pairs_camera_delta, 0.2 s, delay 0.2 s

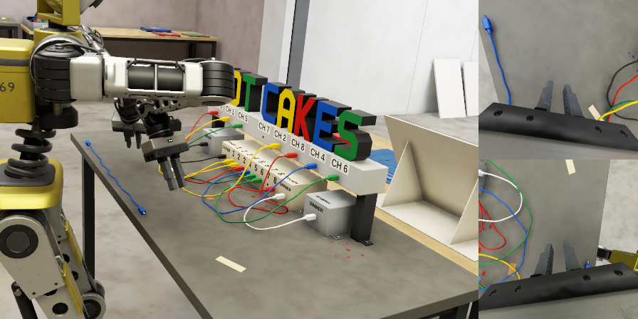R -156 61 1295, 31 95 -3, -64 18 -75, 21. L -345 -51 1694, -6 67 74, 100 8 1, 21. Base. Camera 557, 8 -95 -31

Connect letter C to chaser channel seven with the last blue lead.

R: position x=-69 y=+14 z=+19 rotation rx=-1.1 ry=+14.6 rz=+4.9 | L: position x=-48 y=-12 z=+29 rotation rx=+0.9 ry=-7.6 rz=-2.2 | base forward=+0 left=+0 turn_left=+0.0
